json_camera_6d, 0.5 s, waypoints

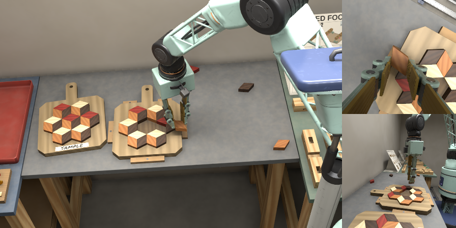R 24 18 1828, 8 65 76, -93 32 -18, 33. Base. Camera 2285, -6 -65 -76
{"arm": {"position": [0.024, 0.018, 1.828], "rotation": [0.360, 0.689, -0.630, -0.930, 0.321, -0.180], "gripper": 0.033}, "base": [0.000, 0.000, 0.000]}

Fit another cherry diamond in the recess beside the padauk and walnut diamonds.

{"arm": {"position": [-0.039, 0.013, 1.852], "rotation": [0.059, 0.756, -0.652, -0.996, 0.086, 0.010], "gripper": 0.024}, "base": [0.000, 0.000, 0.000]}
